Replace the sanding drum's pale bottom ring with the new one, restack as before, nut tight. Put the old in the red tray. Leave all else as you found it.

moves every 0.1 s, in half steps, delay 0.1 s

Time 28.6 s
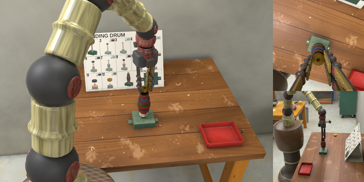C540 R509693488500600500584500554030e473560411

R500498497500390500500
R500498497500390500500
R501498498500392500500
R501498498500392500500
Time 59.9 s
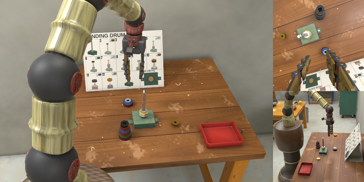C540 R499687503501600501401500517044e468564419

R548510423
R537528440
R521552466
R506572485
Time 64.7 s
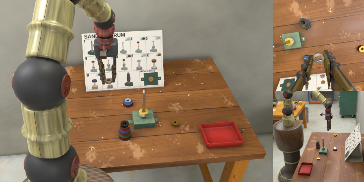C540 R467687496501600500400501497028e455557410

R394512518500484503500
R396514519502484501500
R397516518502484501500
R397524518500484503500
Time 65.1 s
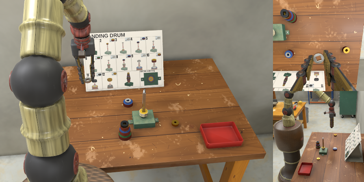C540 R444690500501600500401501485028e445559414

R398528519500484503500
R402538517500484503500
R408546516503484502500
R416560515503484502500
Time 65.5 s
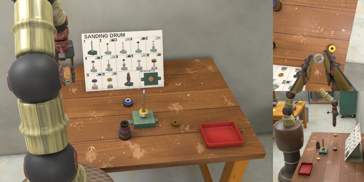C540 R421696504501600499404501473028e435565420

R426570512500484503500
R450580507500484503500
R472582504502486501500
R490564500502490501500
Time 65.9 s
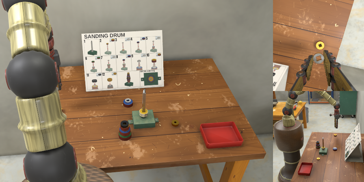C540 R405712507501600499408500462028e427574429

R500538500503494502500
R504516498
hold
R501496498500500500500
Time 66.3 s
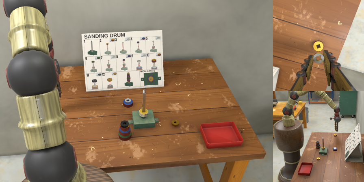C540 R403722508500600500410500457028e425580433

hold
R501498498
R505506494
R508516486
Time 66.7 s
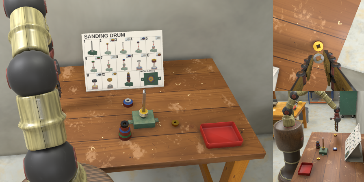C540 R403722508500600500410500457028e425580433

R510532480
R511542476
R509544482500498500500
R504536491
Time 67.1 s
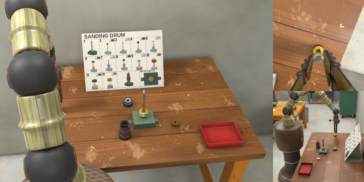C540 R405729504500600500410500457028e425582434

R501522498
R501512498500500500515
R502504497
hold
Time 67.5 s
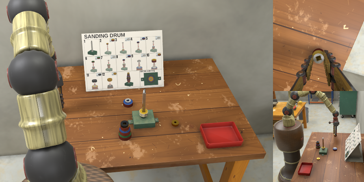C540 R405736504500600500410500456028e424586437

hold
hold
hold
hold
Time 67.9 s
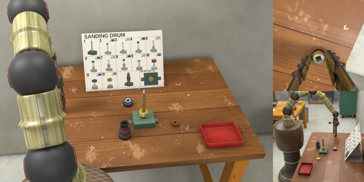C540 R405736504500600500410500456043e424586437

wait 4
R502496497
hold
hold
R501484498502502501513
R501468498502504501500
R505442496500506500500
R512422494500508500500
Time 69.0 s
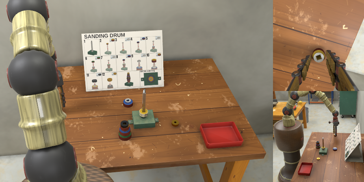C540 R405733504500600500409500458043e425584435

R524406495500510500500
R538402493498512499500
R554408491498512499500
R567418488500512500500
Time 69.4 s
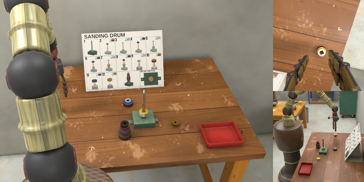C540 R410715503500600501407500464056e429573427

R577428488500512500500
R584436485498510499500
R592446484498510499500
R596454485498512499500
